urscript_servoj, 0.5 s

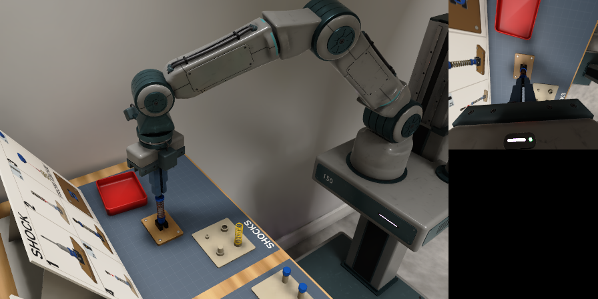R joints 5 42 -13 71 9 68 60, 663 -138 971, 0 0 -100, -98 -19 0, 5. Torso joints 480. Base. Camera 942 448 1517, -50 -65 -57, -81 59 4
servoj([0.0913, 0.7311, -0.2306, 1.2363, 0.1625, 1.1874, 1.0558])
rq_move(244)
set_torso([0.480])
set_base([0.000, 0.000, 0.0000])

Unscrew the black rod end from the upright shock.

servoj([0.2237, 0.7260, -0.0025, 1.2302, 0.0020, 1.1853, 0.1121])
rq_move(255)
